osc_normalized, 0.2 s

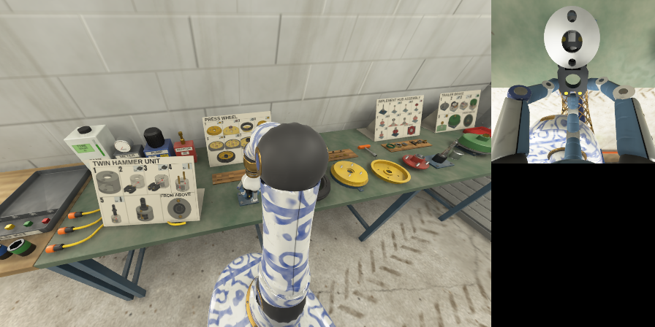R 398 -112 972, 2 0 -100, -70 -71 -1, 31, tips 0 -31 147, 27 15 146, -8 5 146. Base. Camera 15 113 1557, 67 -34 -66, -45 -89 0

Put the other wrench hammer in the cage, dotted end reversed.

[0.053, -0.015, 0.001, -0.003, -0.006, 0.000, 0.78, 0.000, 0.000, 0.000, 0.000, 0.000, 0.000, 0.000, 0.000, 0.000, 0.000, 0.000, 0.000]
